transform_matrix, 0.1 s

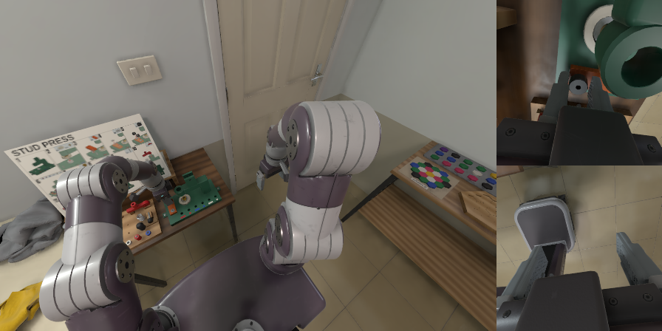R 276 -309 195, 0 0 -100, 0 -100 0, 94. L 517 90 34, 0 0 -100, -100 0 0, 28. Base. Camera 8 -40 734, 54 -33 -77, -52 -86 0
right matrix: 1.000 0.000 -0.002 0.276 0.000 -1.000 0.001 -0.309 -0.002 -0.001 -1.000 0.195; gripper: 0.094
left matrix: -0.001 -1.000 -0.002 0.517 -1.000 0.001 0.000 0.090 0.000 0.002 -1.000 0.034; gripper: 0.028
base: 0.000 0.000 0.000

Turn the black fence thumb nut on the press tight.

right matrix: 1.000 0.000 -0.001 0.276 0.000 -1.000 0.001 -0.309 -0.001 -0.001 -1.000 0.195
left matrix: 0.002 -1.000 -0.002 0.517 -1.000 -0.002 0.000 0.090 0.000 0.002 -1.000 0.034; gripper: 0.038
